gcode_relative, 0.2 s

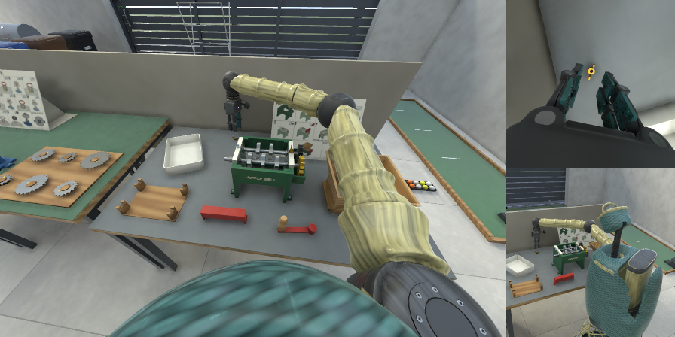R 942 -199 89, -1 2 -100, -71 70 2, 34. Base. Head -19 46. Camera 127 -27 600, 66 -23 -72, -32 -95 0

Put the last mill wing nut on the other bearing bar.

G91 G1 X1.0 Y2.8 Z-15.6 A-0.5 B0.2 C-1.5 S34.3
